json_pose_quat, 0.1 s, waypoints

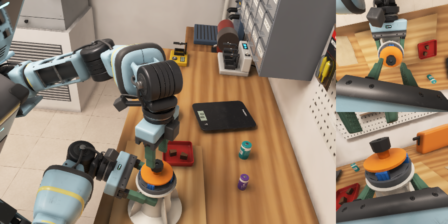R 595 76 101, 96 3 -26, 3 -100 -1, 79. L 593 78 218, 0 2 -100, 26 96 2, 47. Base. Camera 703 -403 729, -15 78 -61, 97 23 5
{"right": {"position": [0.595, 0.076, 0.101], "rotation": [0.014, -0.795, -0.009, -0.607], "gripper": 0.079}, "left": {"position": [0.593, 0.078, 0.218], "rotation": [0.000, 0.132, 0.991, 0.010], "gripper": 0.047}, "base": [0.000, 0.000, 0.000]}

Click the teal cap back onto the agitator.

{"right": {"position": [0.596, 0.075, 0.101], "rotation": [0.010, -0.794, -0.012, -0.607], "gripper": 0.070}, "left": {"position": [0.574, 0.121, 0.246], "rotation": [0.040, -0.117, 0.991, 0.041]}}
